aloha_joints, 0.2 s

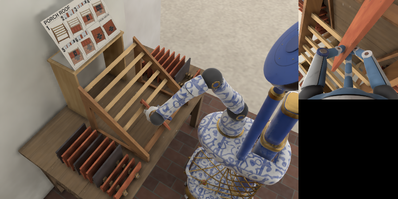R joints -39 29 9 105 -55 65 -1, 487 198 941, 46 -51 -72, 28 86 -43, 3, tips 0 -16 145, 4 5 145, -6 5 144. Torso joints 481. Base. Camera -1 963 2173, 35 -53 -78, -84 -54 -1
[-0.679, 0.503, 0.163, 1.836, -0.953, 1.142, -0.011, 0.02, 0.000, -0.016, 0.145, 0.004, 0.005, 0.145, -0.006, 0.005, 0.144, 0.481, 0.000, 0.000, 0.000]

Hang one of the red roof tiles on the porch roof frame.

[-0.749, 0.698, 0.138, 1.623, -0.947, 1.329, -0.005, 0.22, 0.000, 0.012, 0.127, -0.027, -0.016, 0.113, 0.024, -0.014, 0.115, 0.481, 0.000, 0.000, 0.000]
